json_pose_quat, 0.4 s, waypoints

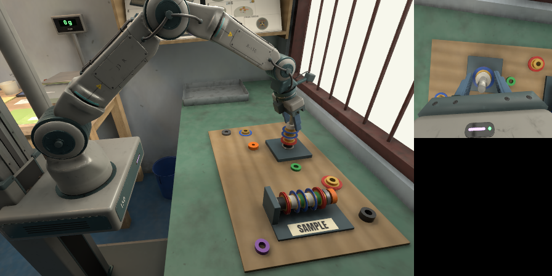R 734 166 128, 34 9 -94, 24 -97 0, 50. Base. Camera 414 -494 521, 1 84 -54, 100 -6 -7
{"arm": {"position": [0.734, 0.166, 0.128], "rotation": [0.022, -0.976, -0.120, -0.179], "gripper": 0.050}, "base": [0.000, 0.000, 0.000]}

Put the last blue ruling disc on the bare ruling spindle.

{"arm": {"position": [0.691, 0.177, 0.134], "rotation": [0.025, -0.972, -0.137, -0.188]}}
